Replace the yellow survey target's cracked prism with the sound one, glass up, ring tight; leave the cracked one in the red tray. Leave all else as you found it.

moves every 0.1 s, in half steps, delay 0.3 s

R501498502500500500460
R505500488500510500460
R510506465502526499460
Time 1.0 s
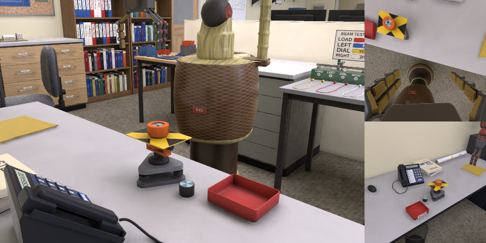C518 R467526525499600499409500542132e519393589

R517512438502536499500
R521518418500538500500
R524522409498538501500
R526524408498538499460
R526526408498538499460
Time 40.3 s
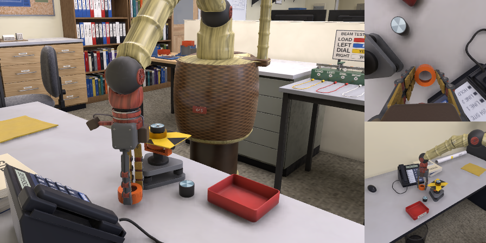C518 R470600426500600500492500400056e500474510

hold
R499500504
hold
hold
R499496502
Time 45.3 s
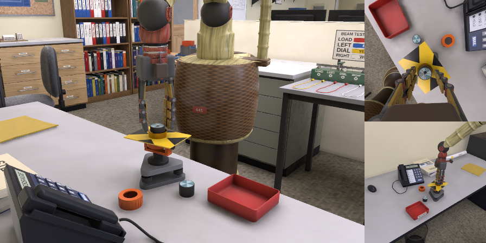C518 R484569460500600500409500458053e510429535

hold
hold
hold
hold
hold
hold
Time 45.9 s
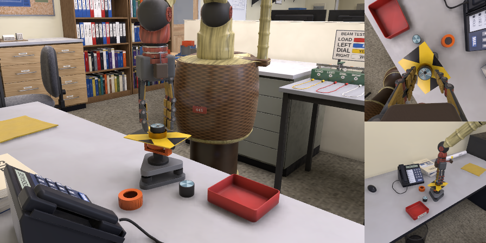C518 R484569460500600500409500458051e510429534

hold
hold
hold
R499494502
R499488502
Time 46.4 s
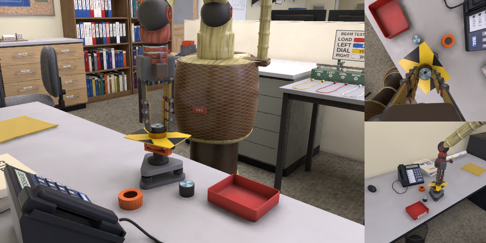C518 R484569460500600500409500458038e510429534

R499478502
R499470502
R504460501
R513446494
R532444482
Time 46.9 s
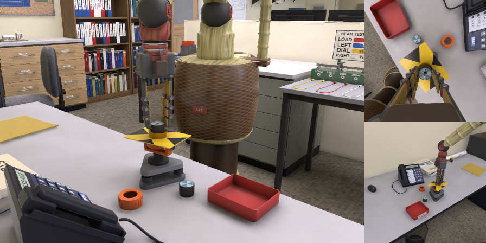C518 R484566460500600500409500458038e510428535

R561458467
R582484454
R589508450
R587522450
R584532453
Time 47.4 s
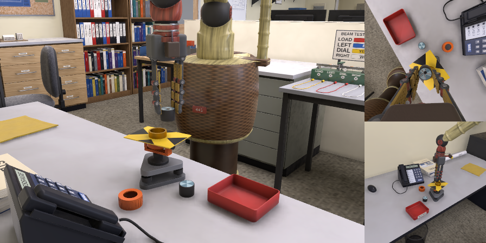C518 R494555455500600500409500458038e515423537

R582540454
R581546456
R577552458
R573558459
R568566462
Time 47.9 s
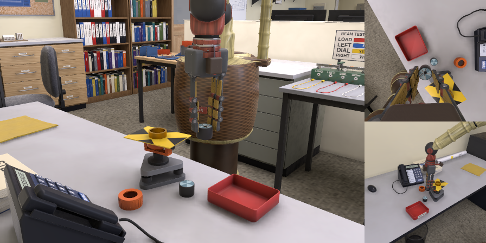C518 R517564441500600501409500458038e526432527

R560572469
R547570475
R527556485
R511538495
R501516502
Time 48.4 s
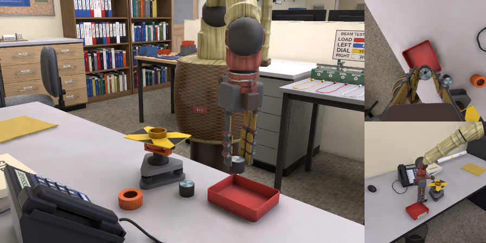C518 R536582430500600501409501458038e535447515

hold
hold
hold
R501516502
R501536502
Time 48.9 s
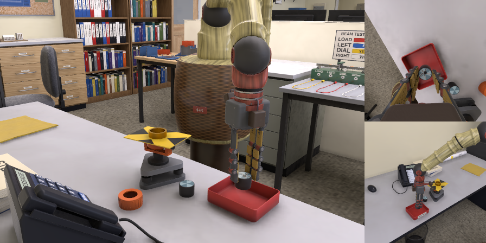C518 R539590429501600500409501458038e537455512

R499546502
R499536502
R499522504
R499508504
R499500502
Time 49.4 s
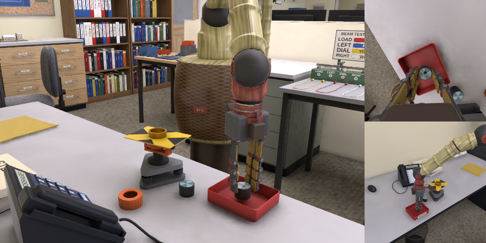C518 R539598429500600501409501458038e537460510

hold
hold
R499496502
hold
hold
hold
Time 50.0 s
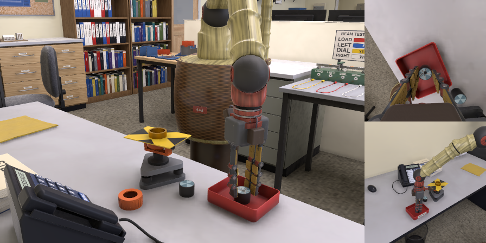C518 R539600429500600500409501458038e537462509

R499496502500500500516
hold
hold
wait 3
R501494502
R501490504
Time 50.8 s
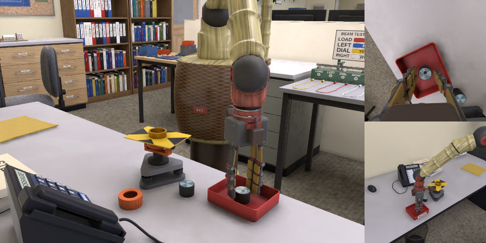C518 R539600429500600500409501458054e537462509

R499480504
R499470502
R499458502
R499442504
R499420502
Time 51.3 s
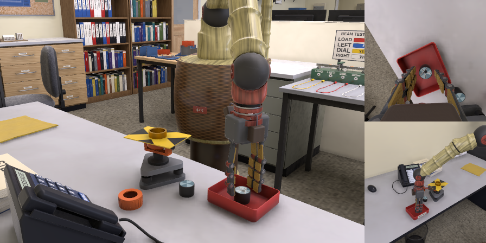C518 R539598429500600500409500458054e537461510

R498398501
R487394506
R460406512
R431430521
R408454526
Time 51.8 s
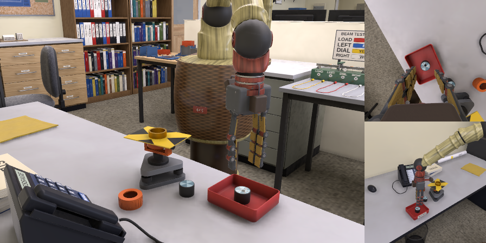C518 R539578429500600500409500458054e537449515

R399478531
R397502532
R408528528501498502500
R433560520
R462586512
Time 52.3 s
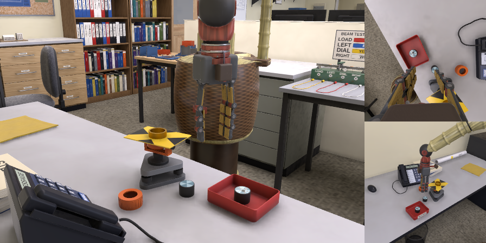C518 R517565434501600500409501458054e528437522

R483600507
R497592505
R501570504
R501542504
R501518504
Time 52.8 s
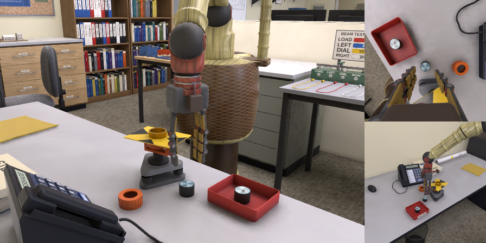C518 R504586438500600501410501457054e519447518

hold
hold
hold
hold
R499510502
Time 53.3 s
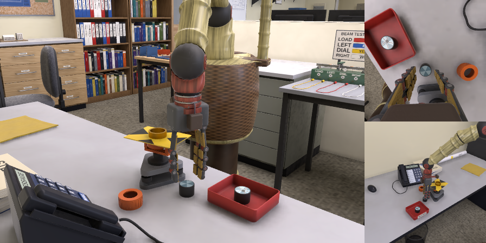C518 R505594438500600500410500457054e519454515

R497524503
R497530503
R499526502
R499514504
hold
hold
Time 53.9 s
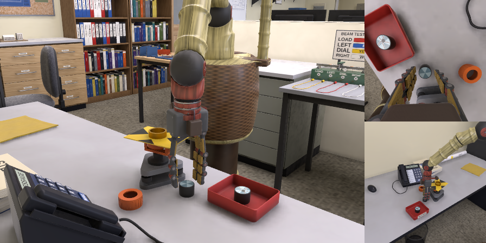C518 R504599438500600500410500457054e518457514

hold
R501496502500500500475
hold
hold
R499496502
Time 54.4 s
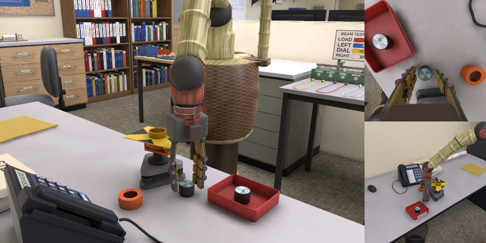C518 R504601438500600500410500457054e518459513

hold
hold
hold
hold
hold
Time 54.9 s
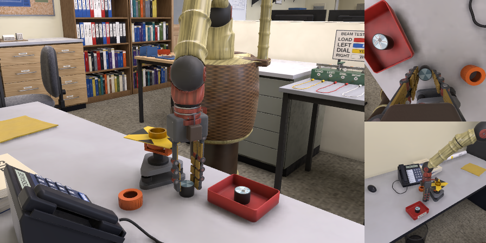C518 R504601438500600500410500457039e518459513

R499488502
R499476502
R499456502
R499438502
R501414502
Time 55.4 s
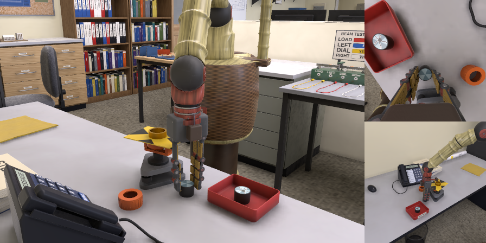C518 R504601438500600500410500457038e518458513

R501400502
R499392502
R494392508
R479398521
R464410538
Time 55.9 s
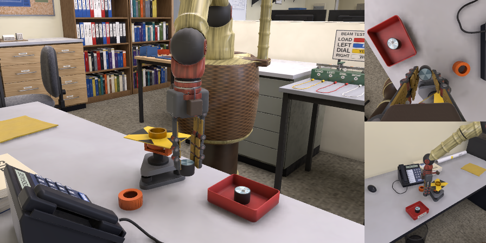C518 R504583438500600500410499457038e519446519

R449432558
R438454571
R435484576
R439506569
R458524548500500500500
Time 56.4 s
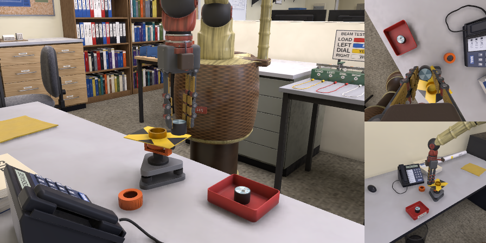C518 R498560445500600499410500457038e517430530

R477530528
R489518512
hold
R499496504
hold
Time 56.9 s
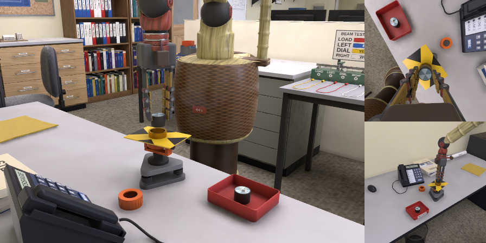C518 R485562460500600499410500457038e511426537

hold
hold
R501498502
R501500502
R501502502
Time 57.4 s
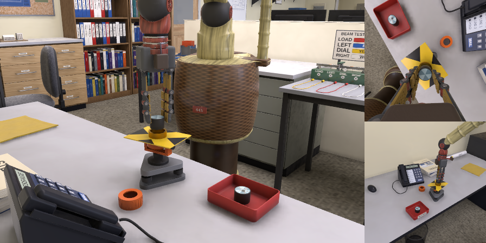C518 R484563460500600500410500457038e511426537

R501504502
R501504504
R499504504
R499504502
R499506502
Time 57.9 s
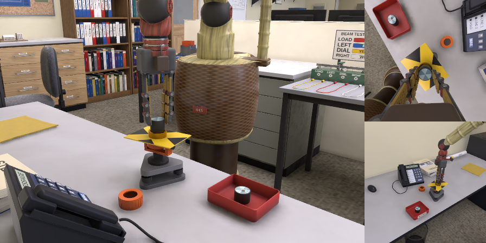C518 R485565460500600500410500457038e511427536

R499506502
R499506502
R499506502
R499506502
R499504502
